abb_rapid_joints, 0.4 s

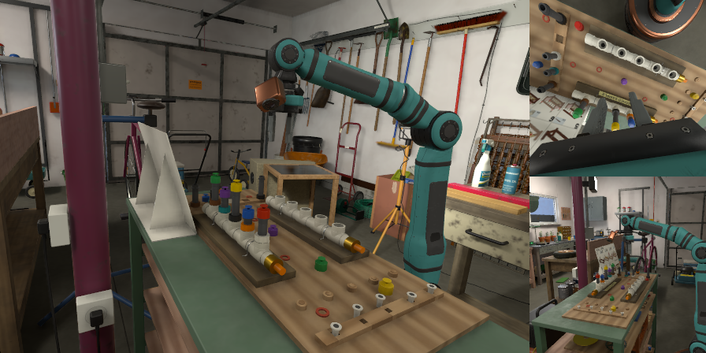R joints 21 -1 77 0 104 -53, 582 -201 288, 0 0 -100, -53 85 0, 39. Camera 1126 525 376, -55 -80 -22, -83 55 6
MoveAbsJ [21.2,-1.0,76.7,0.1,104.0,-53.0], vmax, fine, tool0;
g_MoveTo 39.1;

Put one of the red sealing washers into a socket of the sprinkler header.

MoveAbsJ [27.8,1.6,82.1,0.2,96.3,-93.5], vmax, fine, tool0;
